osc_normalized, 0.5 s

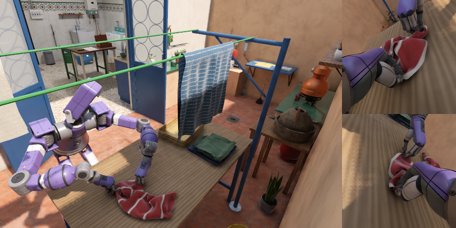R 546 -32 19, 1 1 -100, 52 85 1, 0, tips 17 49 120, 21 57 125, 4 54 124, -12 52 122. L 617 146 19, 0 -1 -100, -41 91 -1, 0, tips 16 -47 121, 22 -56 125, 4 -52 123, -13 -51 121. Base. Camera 1333 -347 995, -60 62 -50, 70 71 4

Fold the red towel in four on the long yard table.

[-0.002, -0.073, 0.293, 0.146, -0.096, -0.216, 1.00, 0.003, 0.005, -0.007, -0.004, -0.008, -0.004, 0.000, 0.000, 0.000, 0.000, 0.000, 0.000, -0.052, 0.062, 0.288, -0.146, -0.090, 0.220, 1.00, 0.001, -0.007, 0.000, 0.000, 0.000, 0.000, 0.004, 0.007, 0.001, 0.000, 0.000, 0.000, 0.000, 0.000, 0.000]
